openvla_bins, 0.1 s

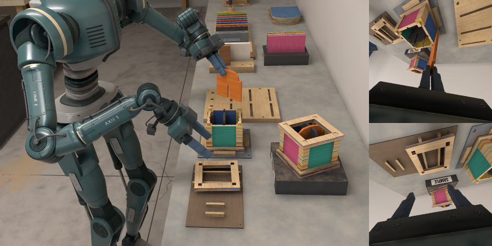R 61 57 1126, 73 60 33, 4 -52 86, 82. L 128 -168 1343, 56 82 -4, 66 -41 63, 5. Base. Camera 758, -6 -86 -51

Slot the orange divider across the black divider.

128 128 128 128 128 128 190 126 131 121 127 117 121 1 128 128 128
